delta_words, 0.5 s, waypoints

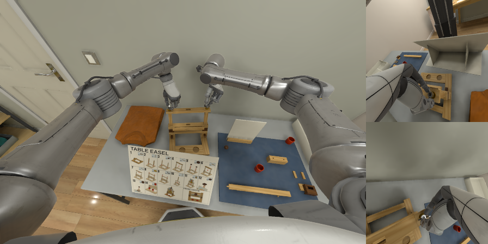R 143 545 557, -32 87 -36, 74 47 49, 2, tips 17 38 133, 17 65 135, 7 48 73, -11 44 65. L -77 545 543, -16 98 9, -66 -17 73, 8, tips 16 -33 134, 17 -67 135, 7 -47 80, -11 -43 71. Base. Camera 825, 0 79 62, 100 0 0

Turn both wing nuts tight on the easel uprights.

R left 4 up 24 away 4 tipaway 3 ccw 66 tipleft 12 open 7t499495501i499503501m500500507r500499507 L left 1 up 23 away 4 tipnear 5 ccw 66 tipleft 12 close 1t500500500i499499501m500500500r500500500 B500500500
